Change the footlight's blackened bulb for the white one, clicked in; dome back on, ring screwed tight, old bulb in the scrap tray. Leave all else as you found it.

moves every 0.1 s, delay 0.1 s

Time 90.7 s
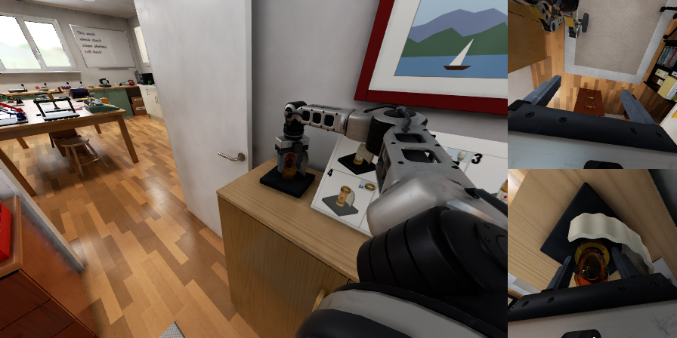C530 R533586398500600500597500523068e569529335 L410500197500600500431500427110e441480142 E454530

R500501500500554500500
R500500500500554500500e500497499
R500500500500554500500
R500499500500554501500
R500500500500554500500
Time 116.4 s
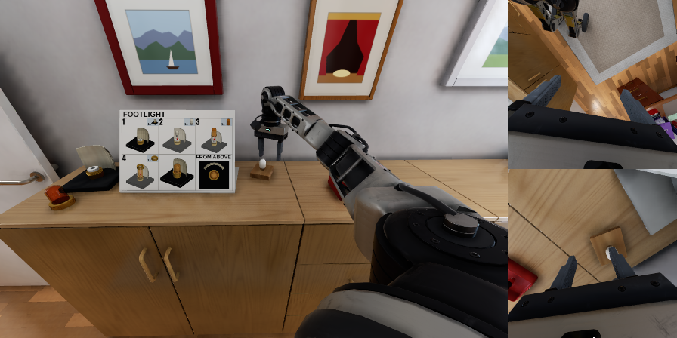C530 R512575401500600499411500545060e547542342 L410500197500600500431500427110e441480142 E454530

R495500502
hold
hold
hold
R499505510
R499509519499500500500
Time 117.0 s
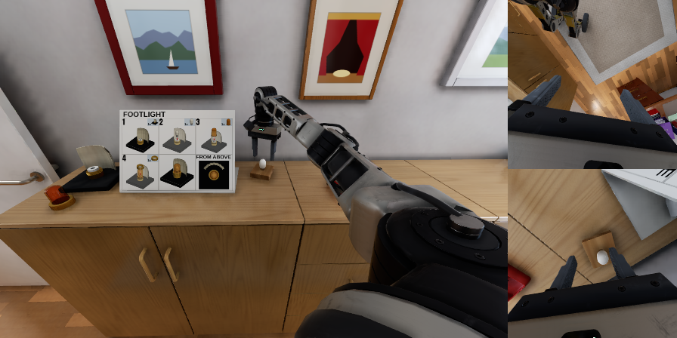C530 R508575402500600501410500544060e543541343 L410500197500600500431500427110e441480142 E454530

R499510517
R500508511
R500506509
R500506509
R499507509
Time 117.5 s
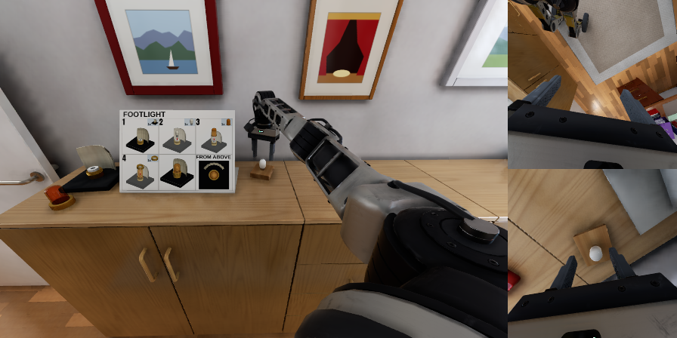C530 R508580409500600499410500544060e532537343 L410500197500600500431500427110e441480142 E454530

R500509506e466481494
R500515503e486498498
R501521501e505514501
R501523501
R500519501
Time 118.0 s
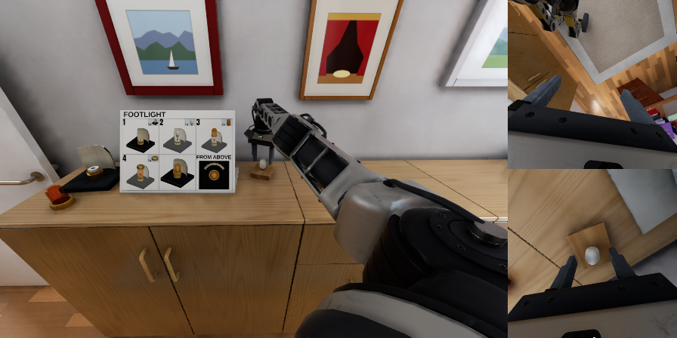C530 R508587412500600500410500544060e523534342 L410500197500600500431500427110e441480142 E454530

R499510500
hold
R500500500
R500500500500499500462
hold
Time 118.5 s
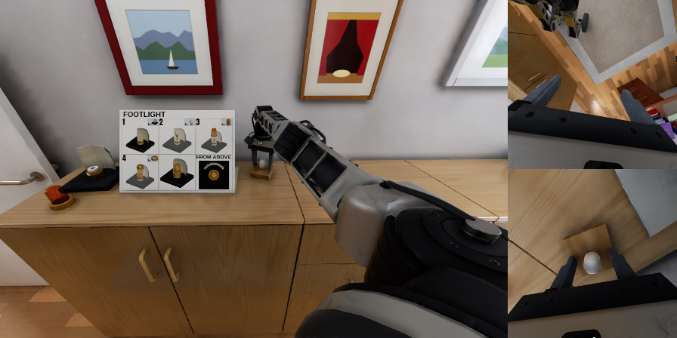C530 R507592412500600500410500544060e523537342 L410500197500600500431500427110e441480142 E454530

R500500500500500500500
hold
hold
R500500500500500500495
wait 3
R500498500
R500490500
R501481501e498489500
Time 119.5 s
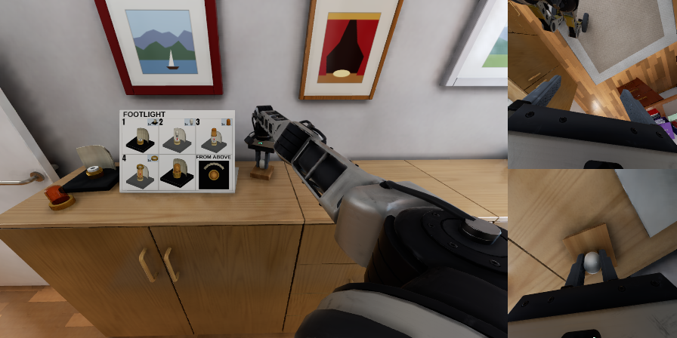C530 R508591412500600500410500544026e524537342 L410500197500600500431500427110e441480142 E454530

R500476500e489481498
R499475498e501489500
R500475496e521504503
R503476494500499500500
R504477491500498501500
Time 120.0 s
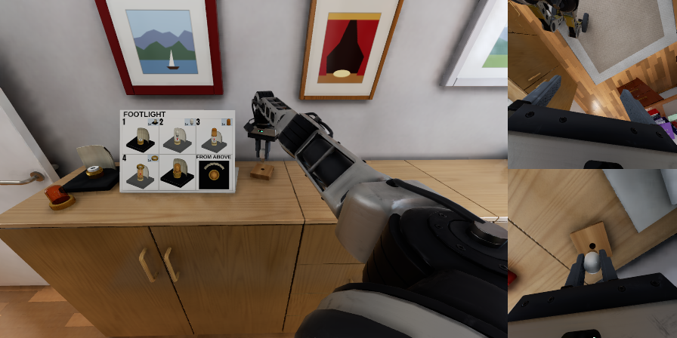C530 R508579411500600500410500543026e526533342 L410500197500600500431500427110e441480142 E454530

R504482484500495500500
R505486479500492500500
R506488477499491500500
R506487472499490501500
R508485462499488501500e545502492
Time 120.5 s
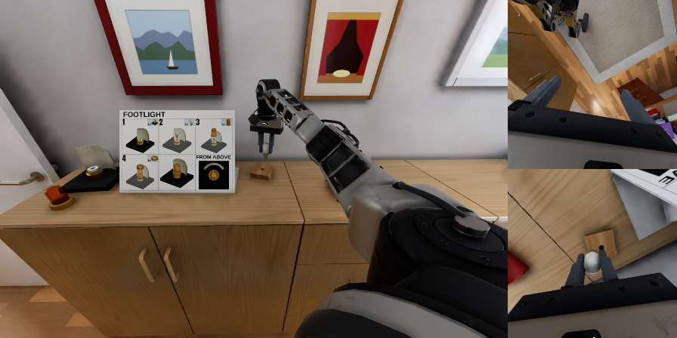C530 R510570402500600501405500532026e542539343 L410500197500600500431500427110e441480142 E454530

R511484453500485500500e552493489
R512485449499484500500e549489486
R511485449498484500500e540491485
R511484450498484500500e534492486
R510486455499486500500e528491485
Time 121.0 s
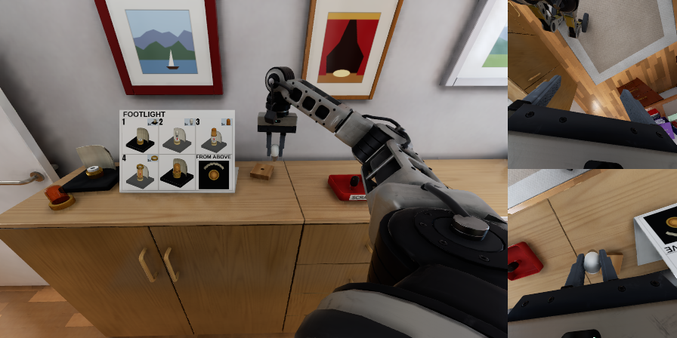C530 R516561377500600501400500505026e567537337 L410500197500600500431500427110e441480142 E454530

R508489465499489500500e522490488 Le500500499
R505493477499493500500e512493492
R502496489e506498496
R500499497499499501500
hold
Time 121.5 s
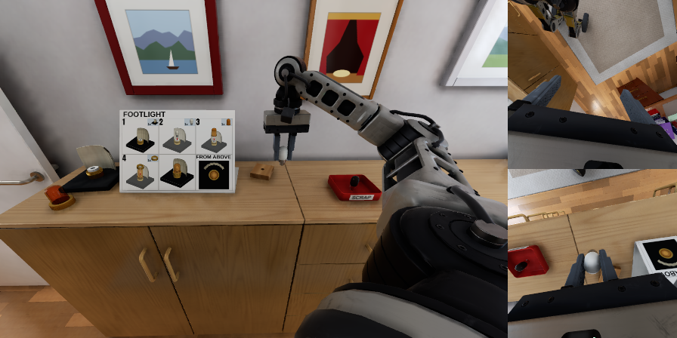C530 R520557363500600500400500491026e577533332 L410500197500600500431500427110e441480142 E454530

hold
R500500501 B502500502
B507500510
B516500522
R498500501 B525501535
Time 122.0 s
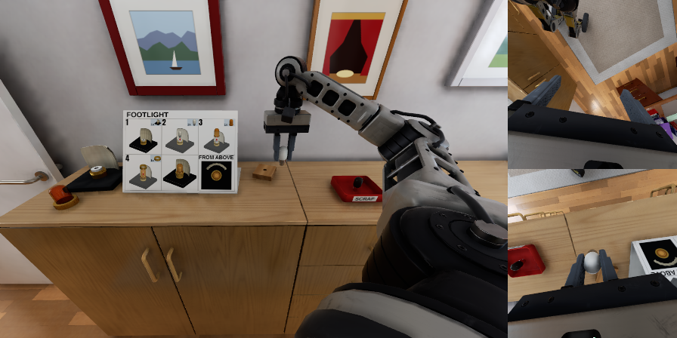C530 R520557364499600500400499491026e578533331 L410500197500600500431500427110e441480142 E454530

B533502546
R498500500 L499501500 B540502555
R498500500 B546502563
L499500500 B551503570
L499500500 B554504576
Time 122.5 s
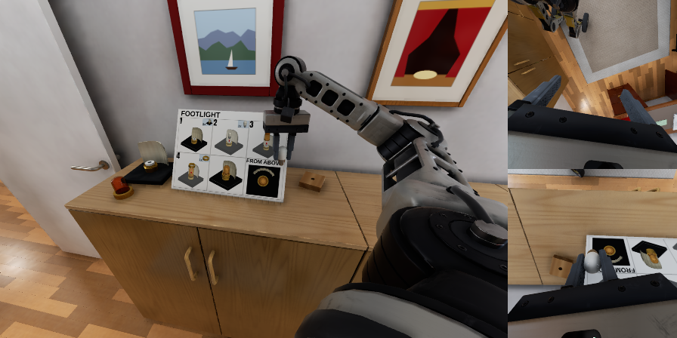C530 R519557364499600500400499491026e581533328 L410500197500600500431500427110e441480142 E454530

R499500499500499499500 B556504578
B556504579
R500500500500500500500 B555504577
B553504573
B549503568
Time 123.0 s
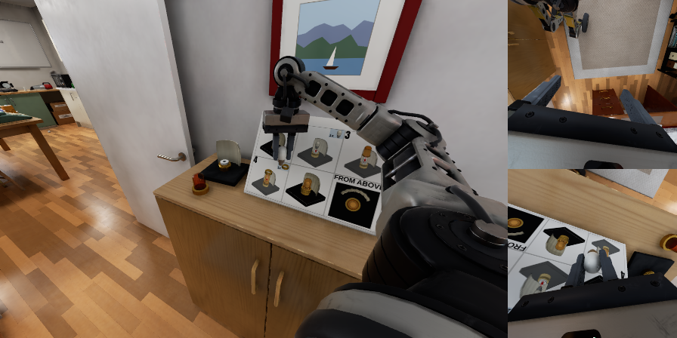C530 R519557364500600500400500491026e581533328 L410500197500600500431500427110e441480142 E454530

B543503561
B537502552
B530501541
R502499499 L500500500 B521500530
B512500518
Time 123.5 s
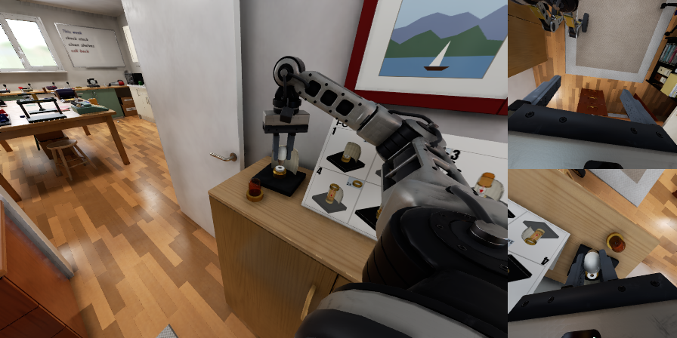C530 R519557364500600500400500491026e579533330 L410500197500600500431500427110e441480142 E454530

hold
R502499499
hold
hold
hold
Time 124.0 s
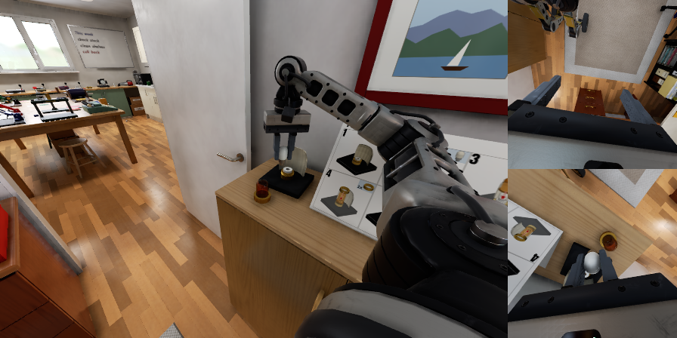C530 R520557364500600500400500491026e576533332 L410500197500600500431500427110e441480142 E454530

R504501510500504500500
R508501520500508500500
R511503530500512500500
R513503536500515500500
R514503539500516500500
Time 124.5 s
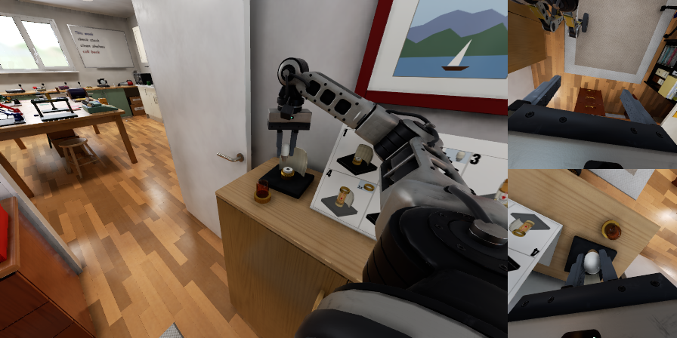C530 R523558373500600499400500504026e575533333 L410500197500600500431500427110e441480142 E454530

R514503539501516500500
R514503539501516499500
R514502537501516499500
R511502530501512500500
R508501522501509500500
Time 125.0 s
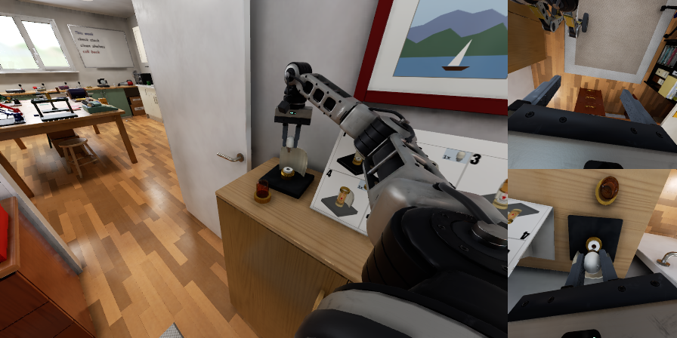C530 R530559393500600499405500533026e567533337 L410500197500600500431500427110e441480142 E454530

R504500512
hold
R500500500
hold
hold
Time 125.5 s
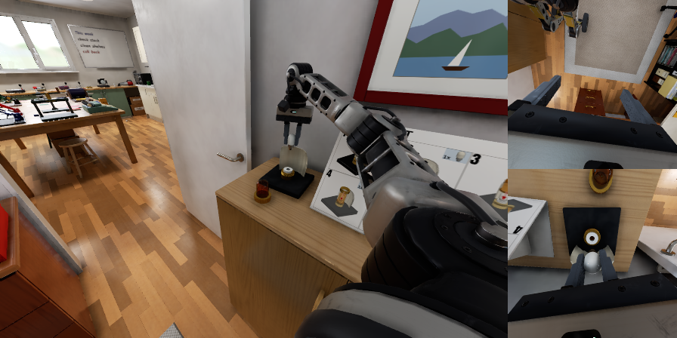C530 R532560397500600500407500538026e563532338 L410500197500600500431500427110e441480142 E454530

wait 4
R501500499
hold
hold
hold
R499512500
R499525499
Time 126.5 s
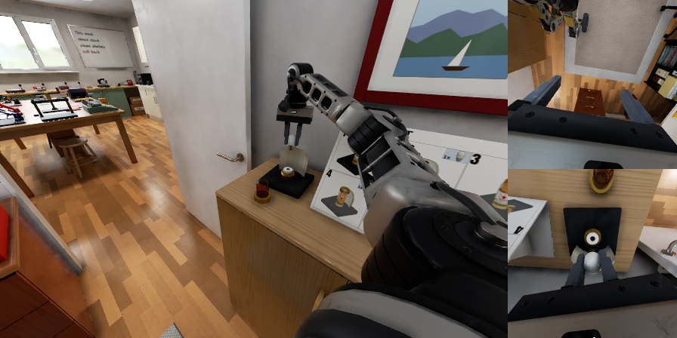C530 R532560397500600500407500538026e563532338 L410500197500600500431500427110e441480142 E454530

R500532499
R500532500
R500529500
R499523500
R500512500
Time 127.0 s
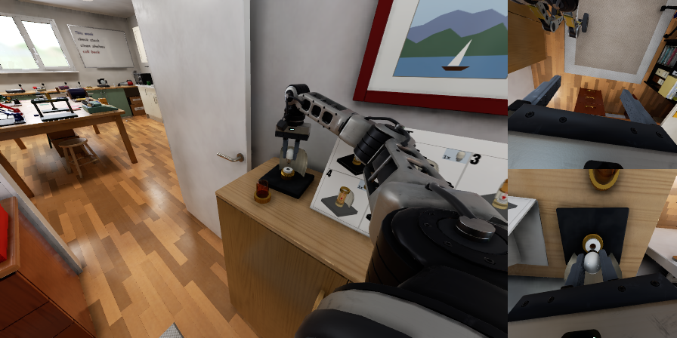C530 R532575397500600500407500538026e568537336 L410500197500600500431500427110e441480142 E454530

R500504500
hold
hold
R500503500
R500506499
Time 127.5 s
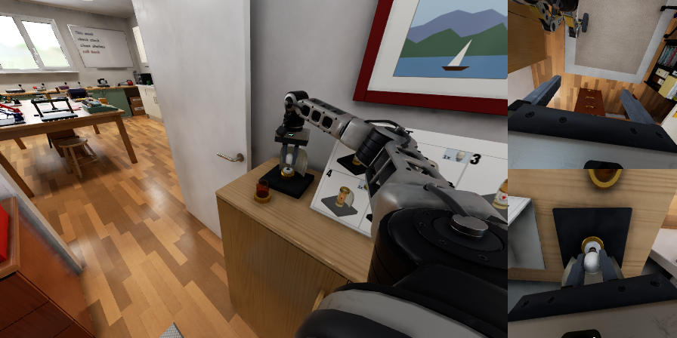C530 R532578397500600500407500538026e568537336 L410500197500600500431500427110e441480142 E454530

R501508499
R501507500
R500504500
hold
hold
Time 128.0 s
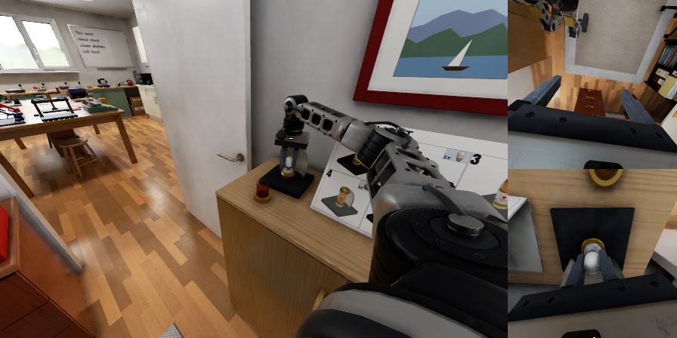C530 R532581397500600500407500538026e569538336 L410500197500600500431500427110e441480142 E454530

hold
R500504500
R500508500
R500510500
R501509499
R501511499
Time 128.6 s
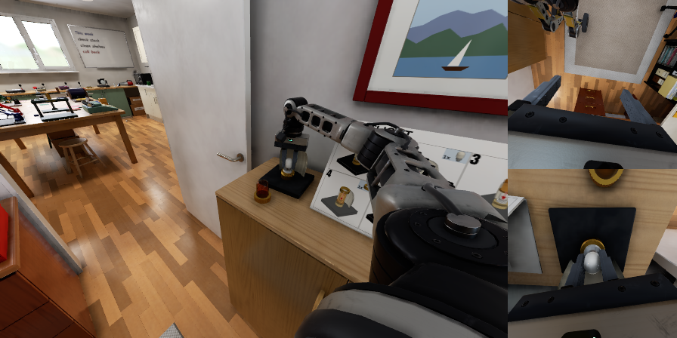C530 R532583397500600500407499538026e569538336 L410501197500600500431500427110e441480142 E454530

R501513500
R501512499
hold
hold
R501506499
R501502499499500499524
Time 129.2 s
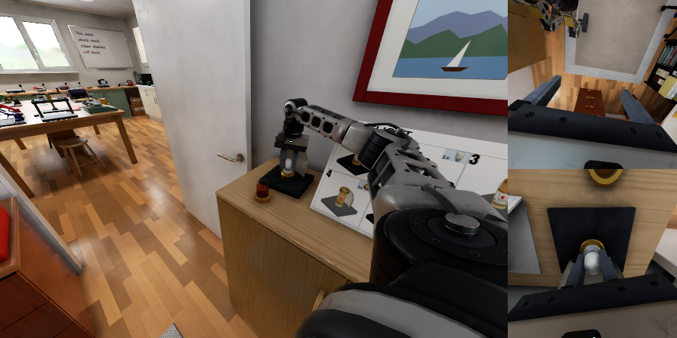C530 R532583397499600501408499538026e570539336 L410501197500600500431500427110e441480143 E454530

R501500499
hold
hold
hold
hold
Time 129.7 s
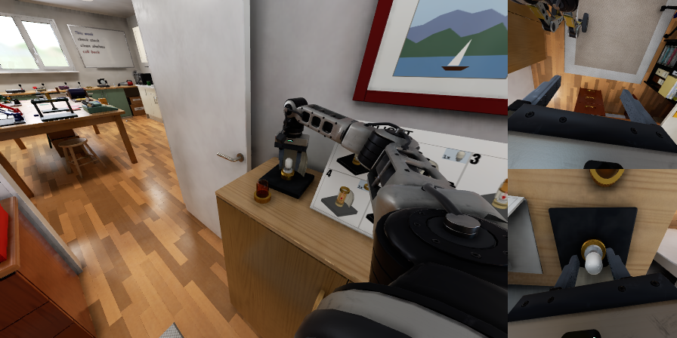C530 R532583397500600500408500538050e570538336 L410500197500600500431500427110e441480142 E454530

R500487500
R500473500
R498461499
R496457496499499500518
R490467490499494500500e494490502
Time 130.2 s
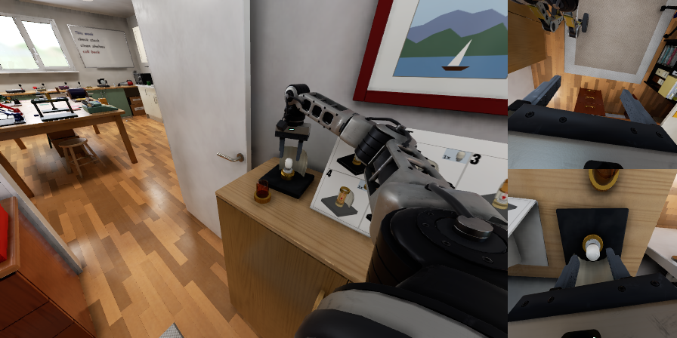C530 R532571396500600500407500538050e568536336 L410500197500600500431500427110e441480142 E454530

R483483483500489500500e500495500
R478499478500485500500e505499497
R475509475500483500500
R472514473500483500500
R472516472500483500500
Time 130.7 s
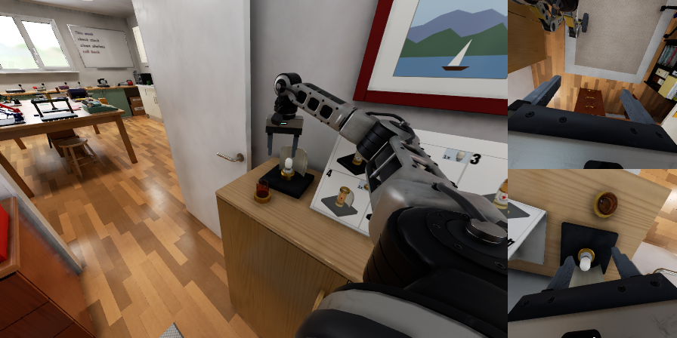C530 R521567386500600500401500515068e568534336 L410500197500600500431500427110e441480142 E454530

R472515473499483500500
R474514474499483500500
R478512479500486500500
R485508484500490501500
R492505492
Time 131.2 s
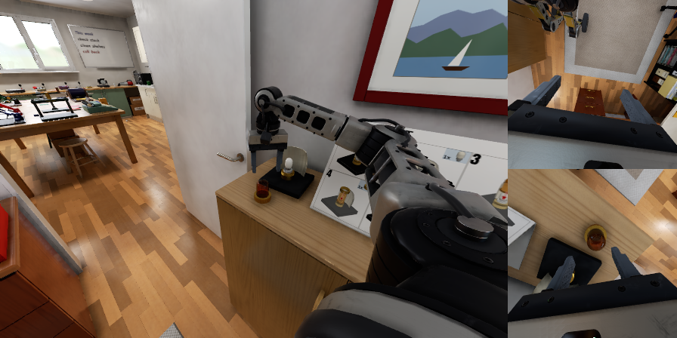C530 R508574372501600500401501486068e568537336 L410500197500600500431500427110e441480142 E454530

hold
R500500500
hold
hold
R500512500
R500526500500500499500
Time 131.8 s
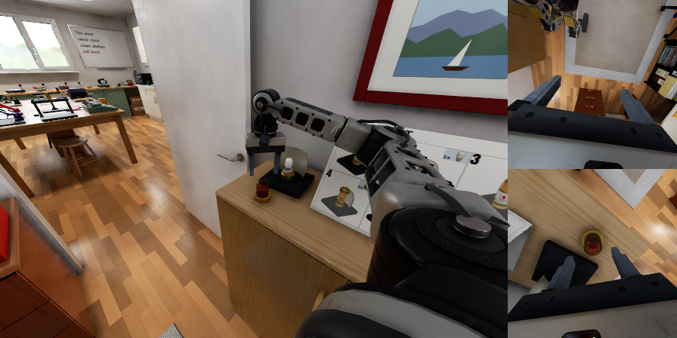C530 R507575371499600500401499484068e568537336 L410500197500600500431500427110e441480142 E454530

R500534500
R499535500
R499530500
R500524500
R500513500
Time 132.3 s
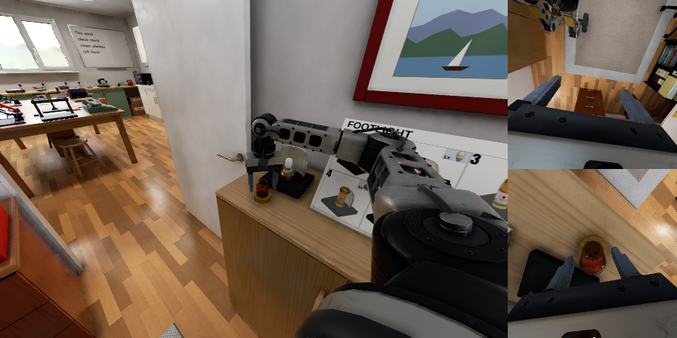C530 R507592371501600500401501484068e569540336 L410500197500600500431500427110e441480142 E454530

hold
hold
R500500500500500500470
hold
hold
hold
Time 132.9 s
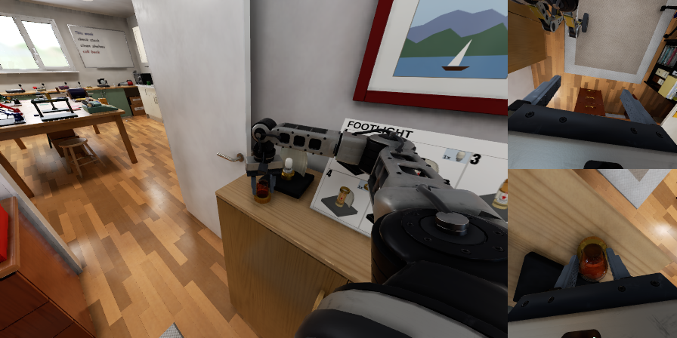C530 R507594371501600500401501484042e569541336 L410500197500600500431500427110e441480142 E454530

hold
R500500500500500500496
R500500500500500500505
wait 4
R500487500
R500472500
R499459499
R500452499
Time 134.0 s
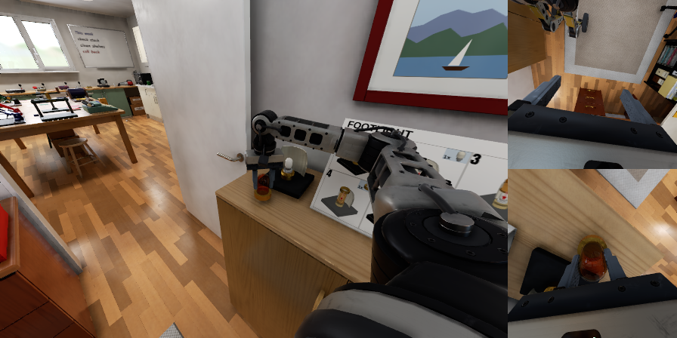C530 R507586371501600500401501484042e569540336 L410500197500600500431500427110e441480142 E454530

R502448502500500501500
R505449505
R513456513500501500500
R521464521500503500500
R530477529500504500500e500490499
